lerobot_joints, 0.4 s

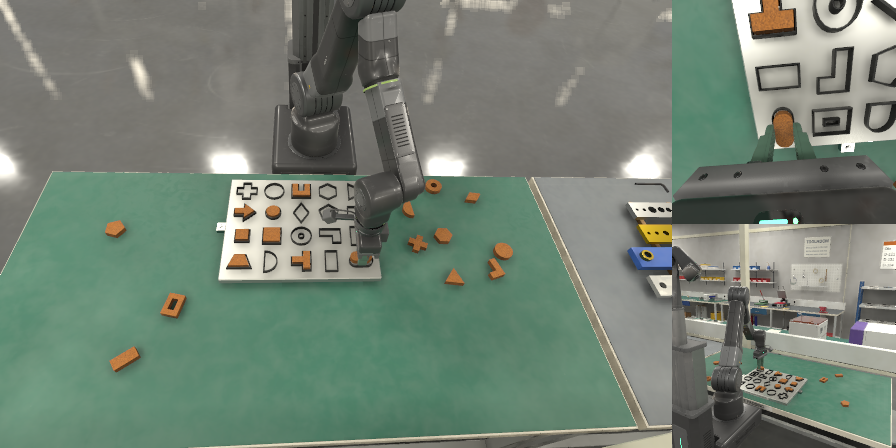R joints -21 38 95 0 48 111, 510 102 49, 0 0 -100, -100 1 0, 25. Torso joints 421. Base. Camera 1004 -47 853, -59 9 -80, 6 100 7
{"j1.pos": -20.8, "j2.pos": 37.7, "j3.pos": 94.6, "j4.pos": 0.1, "j5.pos": 47.8, "j6.pos": 111.3, "grip.pos": 23, "t1.pos": 421.5, "forward.pos": 0.0, "left.pos": 0.0, "turn_left.pos": 0.0}

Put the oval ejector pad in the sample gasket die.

{"j1.pos": -21.0, "j2.pos": 38.8, "j3.pos": 94.7, "j4.pos": -0.4, "j5.pos": 46.7, "j6.pos": 111.9, "grip.pos": 32, "t1.pos": 421.3, "forward.pos": 0.0, "left.pos": 0.0, "turn_left.pos": 0.0}
